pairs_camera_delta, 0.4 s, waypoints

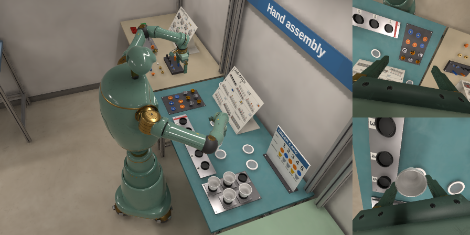R 255 151 1800, -2 68 73, 71 -50 49, 72. L 36 -345 1925, -1 68 73, -39 -68 62, 110. Base. Camera 1547, 2 -68 -73

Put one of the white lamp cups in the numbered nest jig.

R: position x=-93 y=-92 z=+81 rotation rx=+0.4 ry=+1.4 rz=+2.0 grip=-6 | L: position x=+0 y=+0 z=+0
